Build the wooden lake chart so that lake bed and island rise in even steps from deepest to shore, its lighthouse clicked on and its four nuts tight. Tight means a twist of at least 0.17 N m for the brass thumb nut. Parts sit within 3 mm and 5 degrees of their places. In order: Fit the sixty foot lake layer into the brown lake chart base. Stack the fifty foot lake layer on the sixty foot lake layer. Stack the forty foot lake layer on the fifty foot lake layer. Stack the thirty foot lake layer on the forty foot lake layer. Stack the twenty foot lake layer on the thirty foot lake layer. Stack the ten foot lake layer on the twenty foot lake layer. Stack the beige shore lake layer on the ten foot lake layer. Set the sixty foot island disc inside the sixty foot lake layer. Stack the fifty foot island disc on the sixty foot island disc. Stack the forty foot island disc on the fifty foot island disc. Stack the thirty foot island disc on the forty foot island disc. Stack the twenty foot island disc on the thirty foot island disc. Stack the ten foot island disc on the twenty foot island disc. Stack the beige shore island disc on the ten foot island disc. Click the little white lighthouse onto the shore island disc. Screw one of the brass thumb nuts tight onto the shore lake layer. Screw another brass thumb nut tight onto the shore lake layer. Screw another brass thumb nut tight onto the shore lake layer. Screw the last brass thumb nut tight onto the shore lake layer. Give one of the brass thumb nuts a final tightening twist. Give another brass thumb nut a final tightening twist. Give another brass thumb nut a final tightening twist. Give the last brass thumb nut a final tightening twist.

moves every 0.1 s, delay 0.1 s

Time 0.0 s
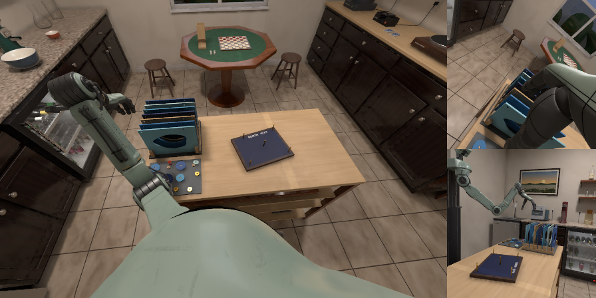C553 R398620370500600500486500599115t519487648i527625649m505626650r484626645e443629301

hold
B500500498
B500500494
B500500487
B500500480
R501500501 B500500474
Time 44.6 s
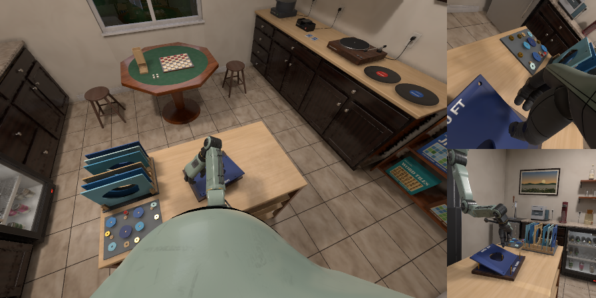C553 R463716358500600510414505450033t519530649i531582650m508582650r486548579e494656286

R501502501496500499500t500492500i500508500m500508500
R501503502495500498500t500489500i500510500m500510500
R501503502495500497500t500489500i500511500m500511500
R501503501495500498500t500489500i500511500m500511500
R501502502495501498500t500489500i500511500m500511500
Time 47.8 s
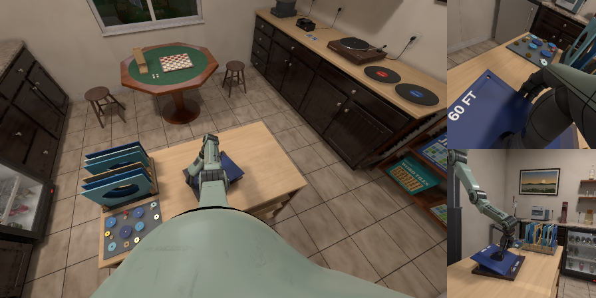C553 R466728357513597478414500449079t520506649i531603650m508604650r486548579e490638312

Rt500501500i500499500m500500499
Rt501518500i500495500m500495499r500500499
Rt502534497i499488499m500488498r500500496
Rt503543493i499481498m499480496
Rt505539494i498480498r500500496
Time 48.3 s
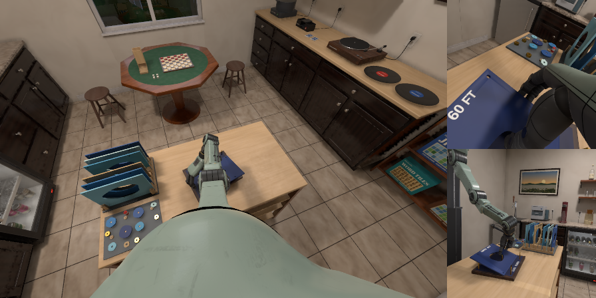C553 R466728357513597478414500449072t518510649i531601650m509601649r486548577e490638312

Rt505541492i498476497m499477495r500500497
Rr500500497
Rr500501497
Rr500501497
hold
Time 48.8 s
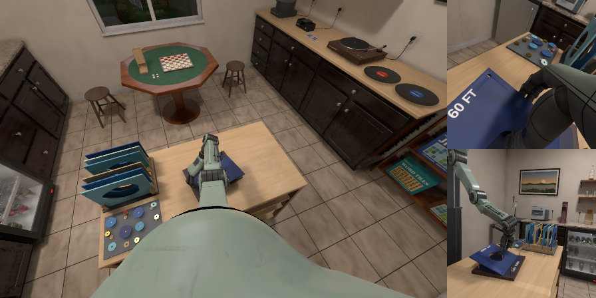C553 R466728357514597478414500449070t519510649i530600650m508600649r486549571e490638312

R500499500r500501497
R500497500501501501500
R499495500504500502500
R499493499507499503500t505542492i499478497r500502498
R498492499509499504500t505544490i498475496m499478495
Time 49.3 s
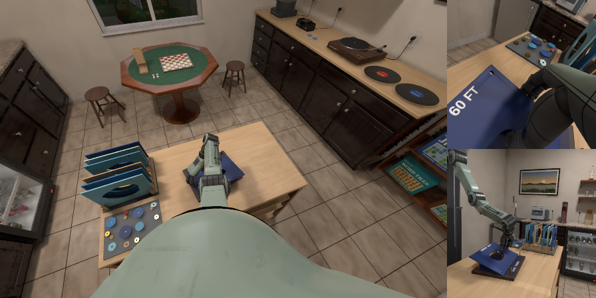C553 R466726358512598482414501449056t519517648i530596649m508589647r486550568e491641309

R498493499510500505500t505540490i498475496m500487498
R499494499510499505500
R499494499509499504500
R498493499509499504500t503539490m499491498
R498493499508499505500t503534491m500497499
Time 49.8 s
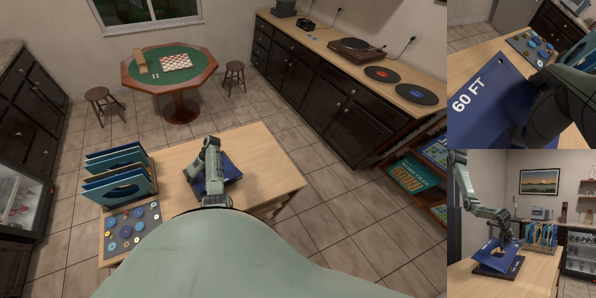C553 R465722358505600501415505448041t521524647i530588648m508579646r486552567e492652295

R496492498505500504500
R496490499503500503500
R496492499
R497494500
hold
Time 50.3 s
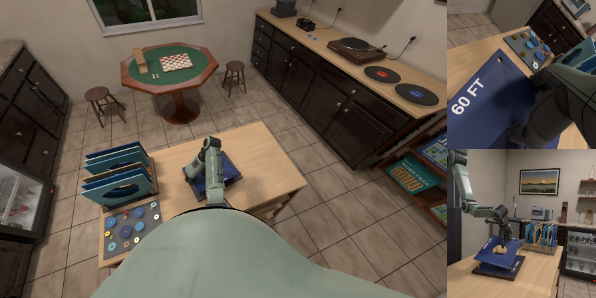C553 R463718358501600509415506448037t520526647i530586647m508578646r486552567e493655288

hold
hold
hold
R500499500
R500498500
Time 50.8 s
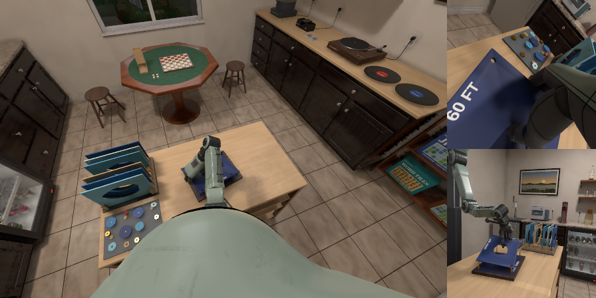C553 R463717358501600509415506448036t520526647i530585647m508578646r486552567e493655288

R500497500
R501499500500501499500t503530492i499486499m499499501
R501501500500503497500
R501504500500504495500
R501506500500504493500
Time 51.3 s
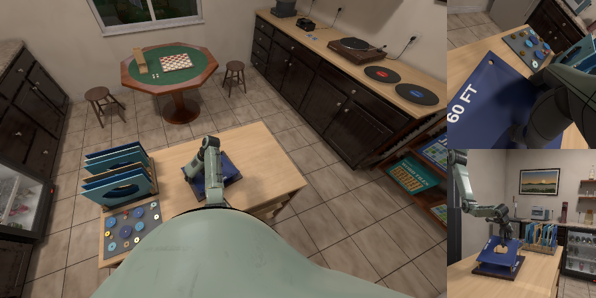C553 R463717358505600508414508450037t518527647i530587648m507578647r486552567e493655288

R501508501500504493500
R501508503501504494500
R502508504501503495500
R501509505501503495500
R501509506501503495500
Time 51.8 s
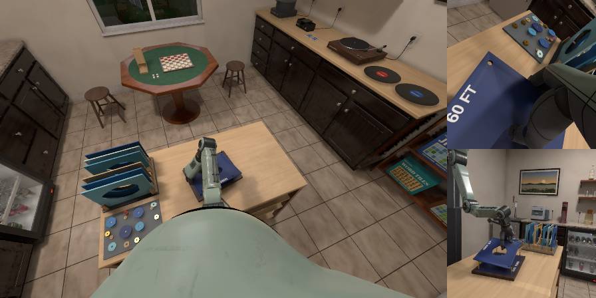C553 R465722359517598508412518456036t518527647i530587648m507578647r486552567e491655288

R501509505500502495500t505530492i498484497
R501508505500502496500
R500508505501502496500
R500508503
R500507501501501499500
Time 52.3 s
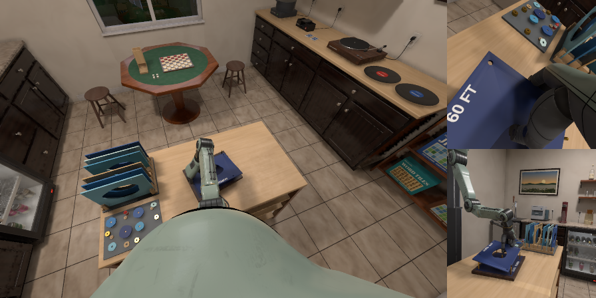C553 R465727362525597507412525460036t518527647i530585647m507578647r486552567e489653291

R501505500
R500503500
R500501500500500500500
hold
hold
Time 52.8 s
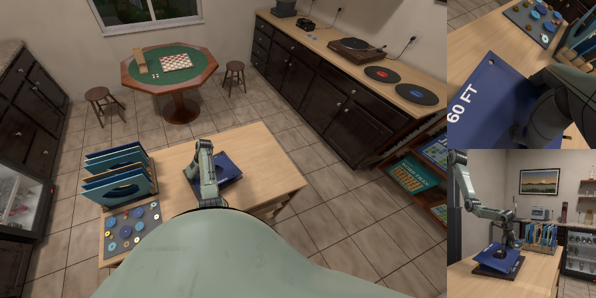C553 R466729363526596507412527460036t518527647i530585647m507578647r486552567e489653292

R500501500t505523495i499489499
Rt501508499i500496500m500499500
R500501499t500499500i500501500m500501500
R500501499499500501500
R500500500497499502500t500501500m500501500
R500499500495499503500t500501500i500501500m500501500
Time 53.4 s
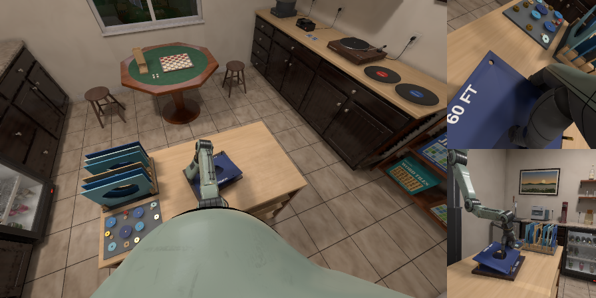C553 R466730362526596506412526460041t518523647i530587648m507579647r486552567e489653292

R500499500494499503500t500499500i500503500m500503500
R499500499493499503500t501495500i500508501m500512501r500498504
R499500499494499503500t502491501i500514502m500520502r500497507
R499499499495499503500t502490501i500515502m501516502r500497509
R499499499495499503500t502492501i500512501m501507501r500499507
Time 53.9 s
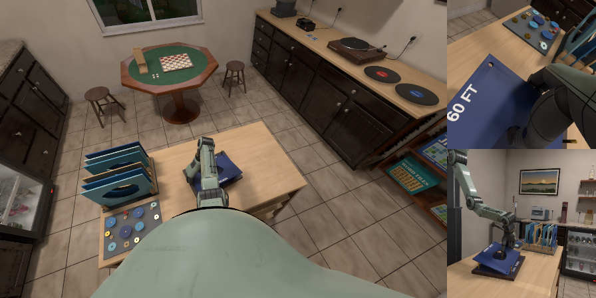C553 R465730361521598496412517455063t519516648i530600649m507595649r486549572e489648300

R499499499495499502500i500504501r500500505
R499499499497499501500t500501500i500497500r500500503
R499499500498499501500t500503500m500501500r500500502
Rt500502500
Ri500495500
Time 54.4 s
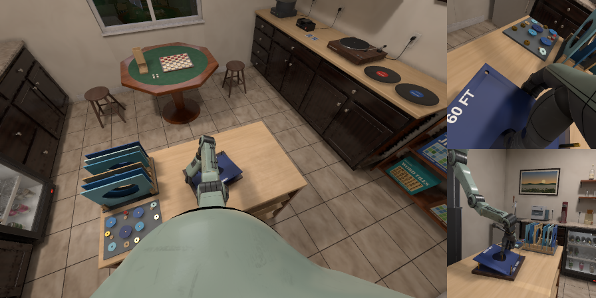C553 R464730361518598490413511452071t520511648i530604650m508599650r486549579e489645305

R500500499t500505500i500498500m500497500
Rt500513499i500495500m500493499r500500497
hold
R499500499499500501500t501502500i500499500m500499500r500500499
Rt501495500i500501500m500503500r500500502
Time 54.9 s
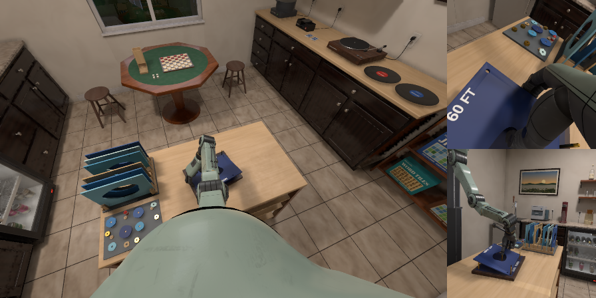C553 R464730361518598490413511452063t519516648i531600650m508597649r486549577e489644305

R499499500499500501500i500502500m500504500
R499498499498500501500t501496500i500502500m500504500
R499498499498500502500t500497500i500502500m500503500
R499499499498500502500t501496500i500503500m500504500
R500498499497499502500t501493500i500505500m500506500
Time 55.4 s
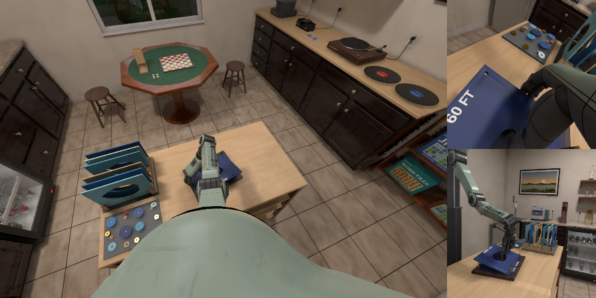C553 R463729360516598487413507452074t519510648i531603650m509603649r486549579e489643307

R500498499496498503500t501493500i500504500m500506500r500500501
R500498500496498504500t500496500m500503500
R501498500496499504500t499500500
R501498500496499503500m500499500
R500498499497499502500
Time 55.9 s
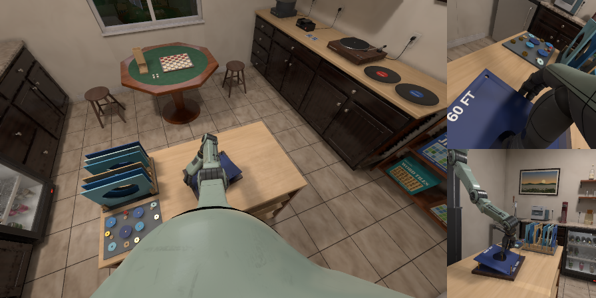C553 R463728359510597480414498449085t519503648i531607650m509609649r486549580e489637313

hold
hold
hold
R500500499500499500500t500505500i500496500m500496500
R499500498t500507500i500495500m500495500
Rt500502500i500495500m500495500
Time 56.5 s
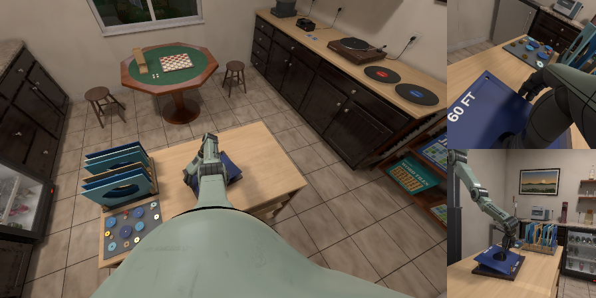C553 R463728359509597478415496448083t519505648i531607650m509607650r486549580e489634317

Ri500495500m500495500
Rt501509500i500496500m500497500
Rt502526499i499490500m499491499r500500497
Rt503542494i499484499m499484497r500500496
Rt504543492i498480498m499481496
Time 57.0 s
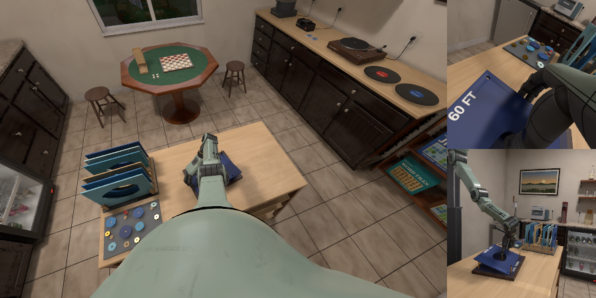C553 R463728359509597478415496448074t518509648i531602650m508602650r486549579e489634316

Rt505542492i498477498m499479496r500500497
Rr500500497
Rr500500497
Rt505542491r500501497
Rr500501497
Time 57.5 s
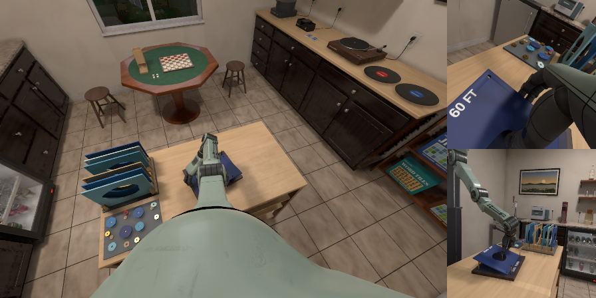C553 R463728359509597478415497448071t518512649i530602650m508601650r486549574e489634316

hold
Ri499477497r500501497
R500498499
R500497499500500500500
R501495498500499499500r500501498
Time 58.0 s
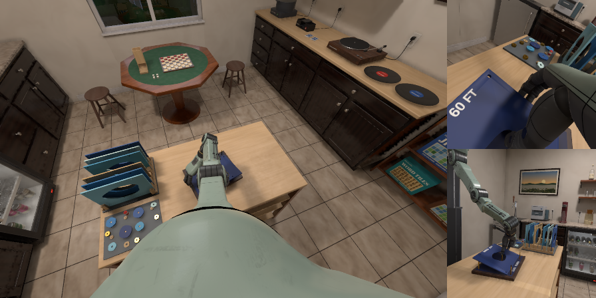C553 R463728358509597478415496448071t518512649i530602650m508601650r486551569e489635315

R501493498501499498500
R500494498
R500496499
hold
hold
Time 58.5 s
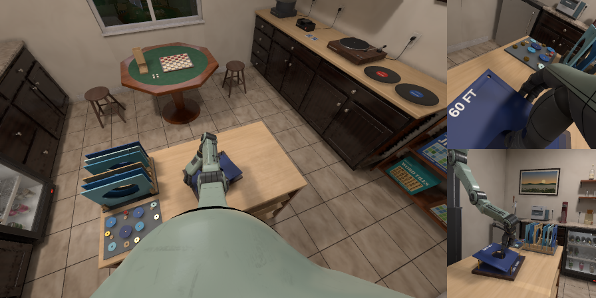C553 R463725358511597479415498447071t519512649i530602650m508601650r486552567e489639311

R500498500502500500500
R500497500503500501500
R501496499505501502500
R501494499507501504500
R501493498509500505500
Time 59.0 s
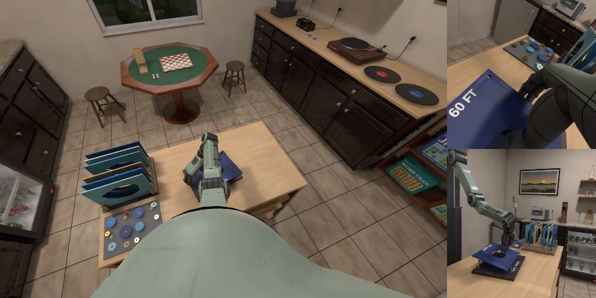C553 R463724358508599485415498447071t519512649i530602650m508601650r486552567e490643307

R501493499510500505500
R501494499509500505500
R500493499508500504500
R500493499507500503500
R500492499505500503500
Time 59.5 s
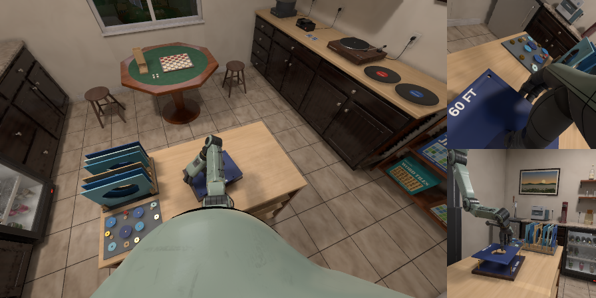C553 R463720358498600501415499447071t519512649i530602650m508601650r486552567e493652294

R500493500
R500496501t502542491m500480496
R500498501
hold
R500499500501500499500
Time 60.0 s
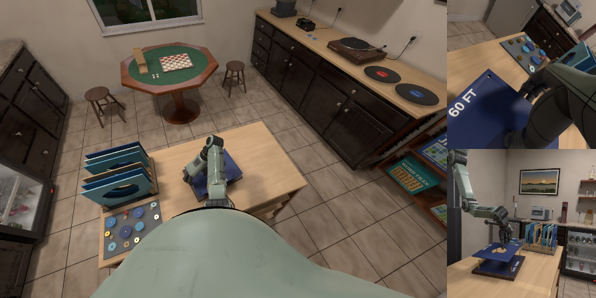C553 R463718358496600504415498447071t519512649i531602650m508601650r486552567e494654291

hold
hold
R499500501500502499500
R498500503500505499500
R497499507501509500500
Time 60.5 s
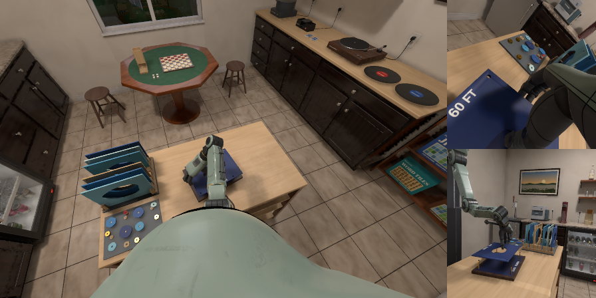C553 R463718359496600504414499449071t519512649i531602650m508601650r486552567e494654291

R496499510501513500500
R494499513500517500500
R494499517501521499500
R495499519501523499500
R496499519501523500500
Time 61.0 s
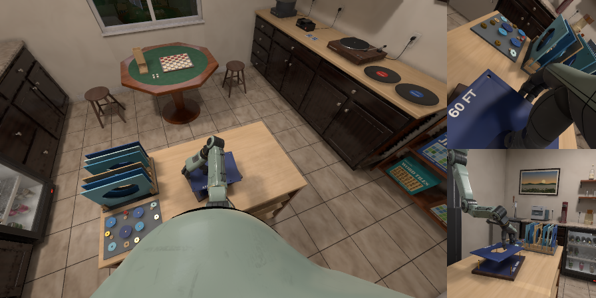C553 R460718366498600506402500478071t519512649i531602650m508601650r486552567e494655289

R498500519501523500500
R500500519501523500500
R501499520501523500500
R503499520501523499500
R505499519501523499500
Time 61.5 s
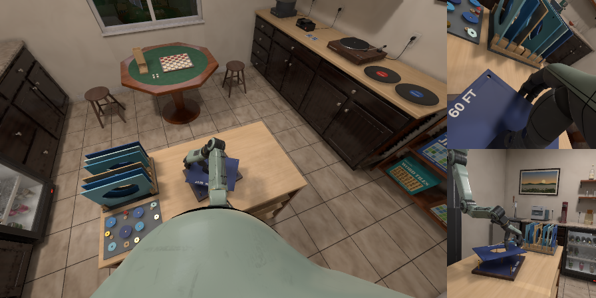C553 R460718377500600506402499522071t519512649i531602650m508601650r486552567e495656287

R507499518501524499500
R508499518501524499500
R510499517501523499500
R512499516501523499500
R513500515500523499500
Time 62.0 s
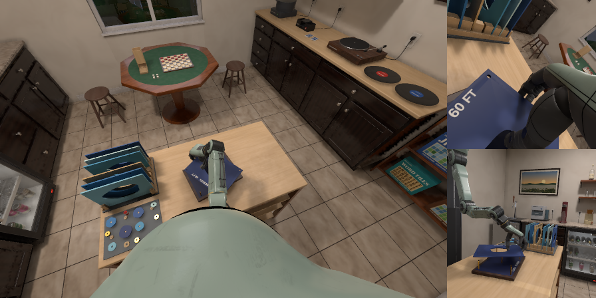C553 R465718387503600506422499562071t519512649i531602650m508601650r486552567e495657283

R514500514500523499500
R515499513501523499500
R517499511501523499500
R518499509500523499500
R518500508500523499500
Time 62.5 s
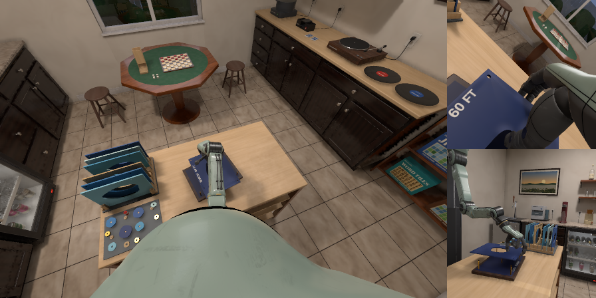C553 R473718394505600504456499590071t519512649i531602650m508601650r486552567e494658281

R519500506500524499500
R519500504500524499500
R520500502500523499500
R520500500500523499500
R520500499499523499500
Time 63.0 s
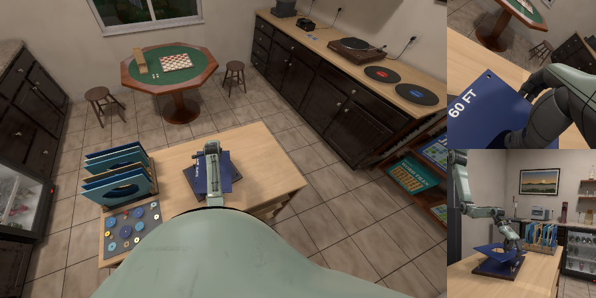C553 R484718397506600502499498600071t519512649i531602650m508601650r486552567e494659280

R520500497499523499500
R520500496500523499500
R519500494500523499500
R519500492499524500500
R518500490499524500500
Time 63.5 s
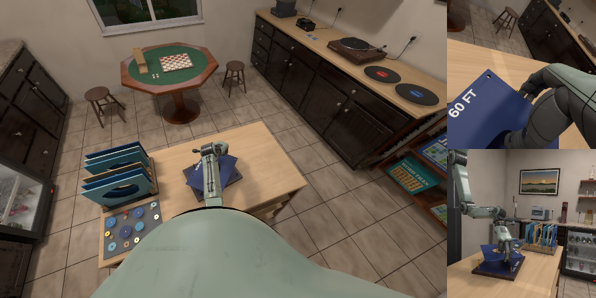C553 R495718395506600500542498591071t519512649i531602650m508601650r486552567e493659280

R517500489499523499500
R516500487499522499500
R514500487499522500500
R511500488499519500500
R509499490499515500500
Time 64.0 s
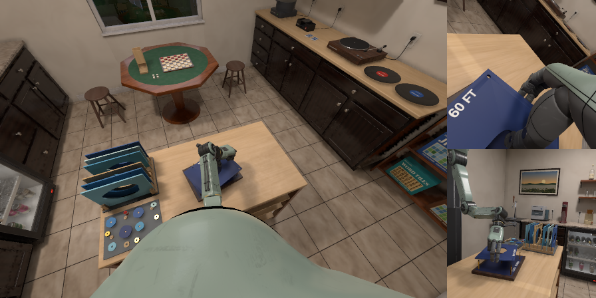C553 R503719388505600498576498564071t519512649i531602650m508601650r486552567e492658281

R506499493498510500500
R503499496498506500500
R501500498499503500500
hold
R500499500499500501500
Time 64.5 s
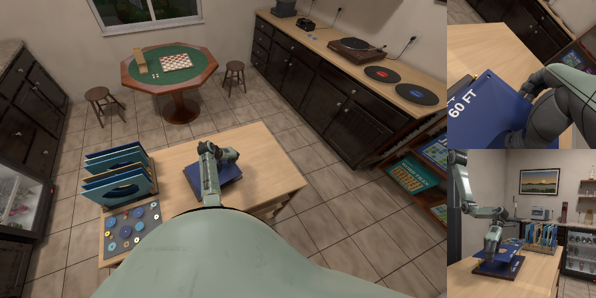C553 R506719385505600496585498553071t518512649i531602650m508601650r486552567e491658283

hold
hold
R499501501
R498501504
R496502507
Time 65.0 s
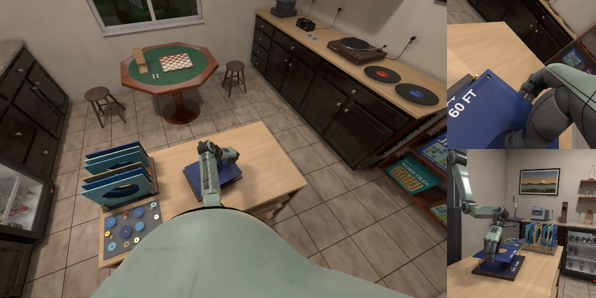C553 R505719386505600495585498553071t518512649i531602650m508601650r486552567e491657283

R495503508
R496503508
R497503507
R498504504
R499505502500500501500
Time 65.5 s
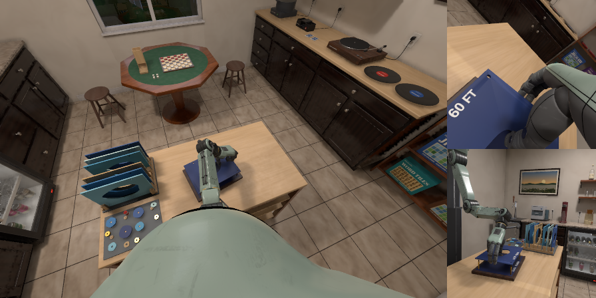C553 R503721390505600495585498553071t519512649i531602650m508601650r486552567e490655288

R500506500
R500505500
R500504499
R500503500
hold
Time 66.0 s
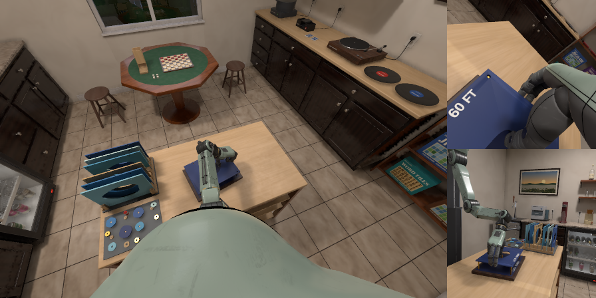C553 R503724390504600495585499553071t518512649i531602650m508601650r486552567e490655288

hold
hold
R500503499
R500508499
R500513500
R500516500
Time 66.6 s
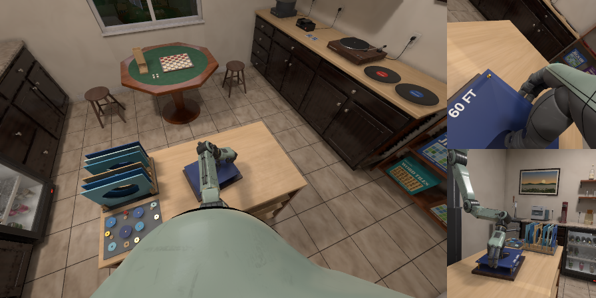C553 R503726390504600495585499553071t518512649i531602650m508601650r486552567e490655289

R500514500500500500500
R500510500501500499500
R499506500501500499500
R499503499501500499500
hold
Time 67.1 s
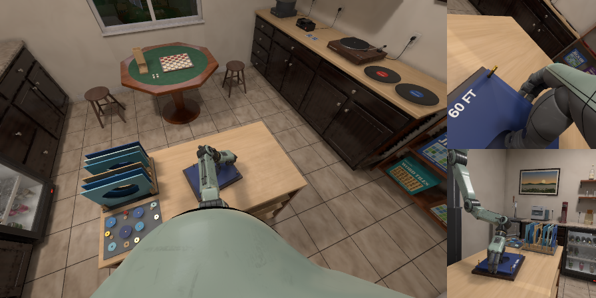C553 R503733390506600496585497553071t518512649i531602650m508601650r486552567e489654290

R500500500500500500500
R500500500
hold
R500501500500500500500t502532495i498483499m500485498
Rt501511499i499494500m500495499
R500500500500501500500t500499500i500501500m500501500
hold
R500500500500500500500i500501500
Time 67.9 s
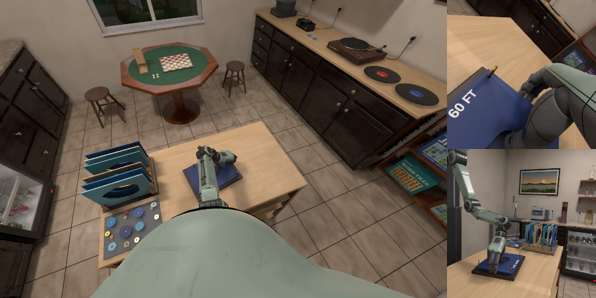C553 R503733390507600497585495552073t518510649i530602650m508602650r486552567e489654290

Rt501500500i500501500m500501500
R500499499t500498500i500503500m500503500
R500495500t501494500i500507500m500507500r500499504
R500489500i500506500r500499506
R500477500t501497500i500502500m500503500r500499506
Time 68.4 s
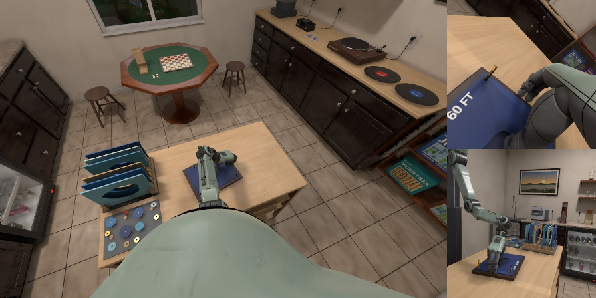C553 R503732390507600497585495552081t518507649i531607650m508606650r486551568e489654290

R500468500t501501500i500498500m500499500r500499507
R500470500i500497500m500497500r500499506
R500479499r500498505
R500489500t500501500m500499500
hold
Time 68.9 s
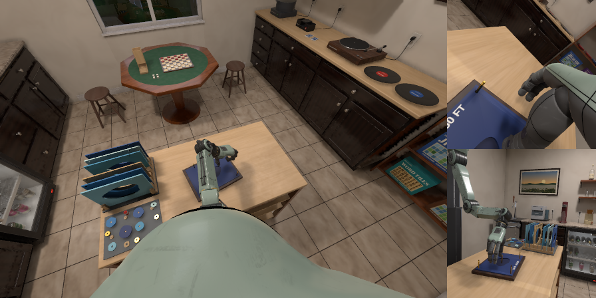C553 R503719390507600498585495552083t520505649i530607650m508607650r486549578e489656287

hold
hold
R495497500500498500500t500502500i500498500m500498500
R488493500500496500500t500505500i500495500m500495500
R476488500500494500500t500509500i500492500m500491500
